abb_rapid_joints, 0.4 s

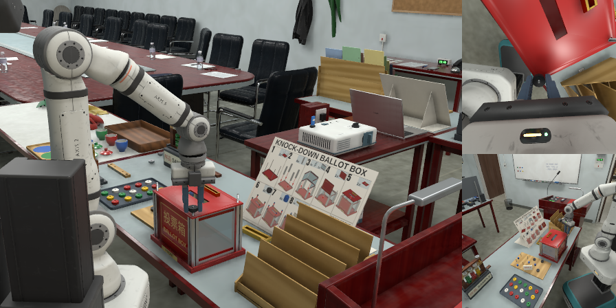R joints 52 -8 137 0 51 -65, 240 -232 191, 0 0 -100, 22 -98 0, 26. Torso joints 447. Base. Camera -964 -350 755, 95 1 -32, 2 -100 2
MoveAbsJ [52.3,-7.8,136.8,0.1,51.1,-64.9], vmax, fine, tool0;
g_MoveTo 25.8;
Set_torso [446.9];
Set_base [0.0,0.0,0.0];

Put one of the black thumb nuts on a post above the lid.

MoveAbsJ [52.4,-7.1,137.6,0.2,49.7,-35.8], vmax, fine, tool0;
g_MoveTo 0.3;
Set_base [0.1,0.0,0.0];
